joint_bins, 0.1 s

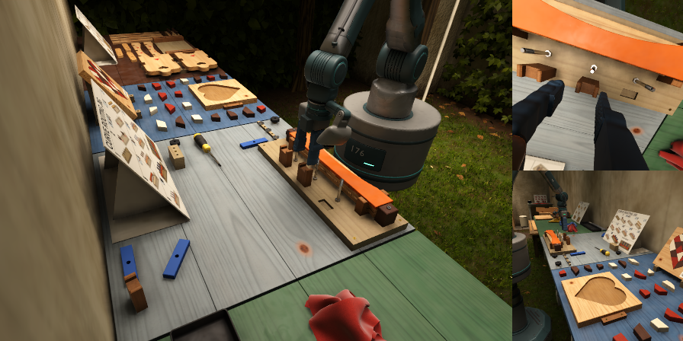R joints 3 25 119 0 35 20, 493 -22 120, 1 0 -100, 38 93 0, 54. Torso joints 173. Base. Camera 1156 344 597, -62 -53 -58, -66 75 3

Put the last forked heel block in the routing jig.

128 129 127 128 128 128 152 128 132 132 128
